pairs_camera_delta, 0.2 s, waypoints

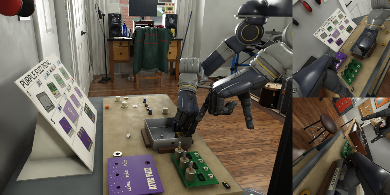R 117 120 744, -36 91 22, 19 30 -94, 31, tips 14 15 124, 15 77 125, 6 45 62, -10 42 56, -22 42 51. L 185 56 543, -4 94 35, 97 12 -23, 72, tips 15 12 123, 15 -105 124, 6 -43 75, -10 -40 66, -22 -39 60. Base. Camera 405, 1 -94 -34

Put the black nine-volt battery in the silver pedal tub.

R: position x=+0 y=-1 z=-1 rotation rx=+0.1 ry=+0.0 rz=+0.1 grip=+2 thumb thumb_x=+0 thumb_y=+0 thumb_z=+0 index index_x=+1 index_y=+2 index_z=+0 middle middle_x=+0 middle_y=+0 middle_z=+0 ring ring_x=+0 ring_y=+0 ring_z=+1 little little_x=+0 little_y=+0 little_z=+0 | L: position x=+0 y=+0 z=+0 grip=-1 thumb thumb_x=+0 thumb_y=+0 thumb_z=+0 index index_x=+0 index_y=+0 index_z=+0 middle middle_x=+0 middle_y=+0 middle_z=+0 ring ring_x=+0 ring_y=+0 ring_z=+0 little little_x=+0 little_y=+0 little_z=+0 | base forward=+0 left=+0 turn_left=+0.0
